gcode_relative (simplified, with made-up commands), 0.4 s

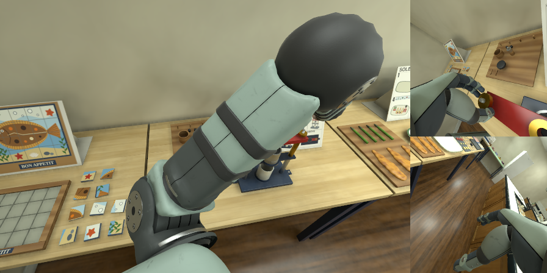R 444 -221 1182, 0 0 -100, 91 -42 0, 81, tips 13 -8 103, 20 86 105, 5 88 106, -9 34 55. L 409 369 1123, 0 0 -100, 75 -66 0, 32, tips 13 -16 105, 20 -62 105, 5 -61 106, -9 -34 55. Base. Head 65 46. Camera 88 73 1553, 29 63 -72, 91 -42 0

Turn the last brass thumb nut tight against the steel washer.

T2 G91 G1 X0.2 Y-0.6 Z-0.4 A0.2 B0.2 C0.9 S22.4
T2 M100 (thumb) -0.8 -0.4 0.1
T2 M100 (index) 0.0 5.2 0.0
T2 M100 (middle) 0.0 7.2 0.1
